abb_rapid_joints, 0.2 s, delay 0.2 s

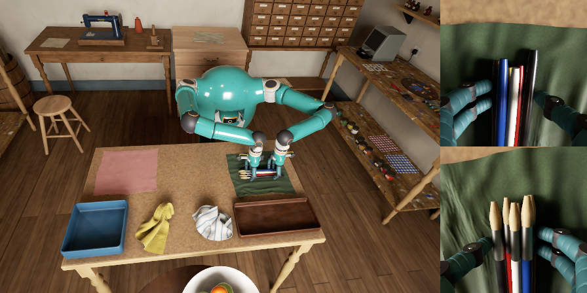R joints 124 31 -87 87 -80 80 82, 481 63 19, -1 0 -100, -100 1 1, 51, tips 0 -34 145, 12 34 146, -12 34 146. L joints 106 70 -74 112 -86 85 66, 482 183 21, -1 -1 -100, 100 0 -1, 50, tips 0 34 145, 12 -33 146, -12 -34 146. Torso joints 372. Base. Camera 1290 -266 1000, -71 14 -69, 13 99 7
T_ROB_R: MoveAbsJ [124.3,30.6,-87.1,86.6,-80.0,80.0,81.8], vmax, fine, tool0;
T_ROB_R: g_MoveTo 50.8;
T_ROB_R: Set_thumb [0.0,-33.6,144.8];
T_ROB_R: Set_index [11.5,34.3,146.0];
T_ROB_R: Set_middle [-11.5,34.2,146.1];
T_ROB_L: MoveAbsJ [106.1,70.2,-73.7,112.0,-86.0,85.2,66.2], vmax, fine, tool0;
T_ROB_L: g_MoveTo 49.9;
T_ROB_L: Set_thumb [0.0,33.5,145.3];
T_ROB_L: Set_index [11.5,-33.3,146.3];
T_ROB_L: Set_middle [-11.5,-33.7,146.4];
Set_torso [372.2];
Set_base [0.0,0.0,0.0];

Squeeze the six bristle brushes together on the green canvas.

T_ROB_R: MoveAbsJ [124.3,30.6,-87.1,86.8,-80.0,80.0,82.0], vmax, fine, tool0;
T_ROB_R: g_MoveTo 31.7;
T_ROB_R: Set_thumb [0.0,-27.1,144.3];
T_ROB_R: Set_index [11.5,28.3,146.2];
T_ROB_R: Set_middle [-11.5,28.4,146.1];
T_ROB_L: MoveAbsJ [106.1,70.3,-73.7,112.3,-86.0,85.1,66.4], vmax, fine, tool0;
T_ROB_L: g_MoveTo 38.7;
T_ROB_L: Set_thumb [0.0,25.9,143.4];
T_ROB_L: Set_index [11.5,-28.3,145.3];
T_ROB_L: Set_middle [-11.5,-27.8,145.4];
